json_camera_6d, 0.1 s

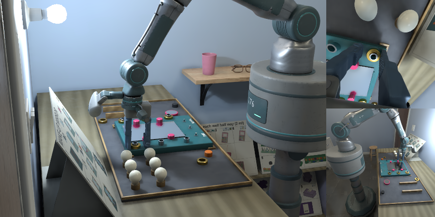R -109 121 1502, -7 94 32, -97 1 -23, 44. Base. Camera 663, 1 -94 -34
{"arm": {"position": [-0.109, 0.121, 1.502], "rotation": [0.225, 0.330, -0.917, -0.972, 0.012, -0.234], "gripper": 0.044}, "base": [0.000, 0.000, 0.000]}

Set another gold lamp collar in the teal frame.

{"arm": {"position": [-0.110, 0.119, 1.501], "rotation": [0.224, 0.331, -0.916, -0.972, 0.012, -0.234], "gripper": 0.044}, "base": [0.000, 0.000, 0.000]}
